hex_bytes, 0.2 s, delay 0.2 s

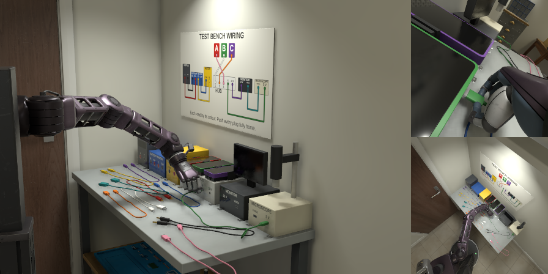R -31 496 1559, 22 97 11, 50 -2 -86, 4, tips 15 27 90, 15 49 91, 6 38 53, -8 37 47, -19 35 43. Base. Camera 523, 0 19 98, 100 0 0

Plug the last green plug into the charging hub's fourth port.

8077F97FD7F37F7832FFF800800800800800800800800800800800800800800800800800800
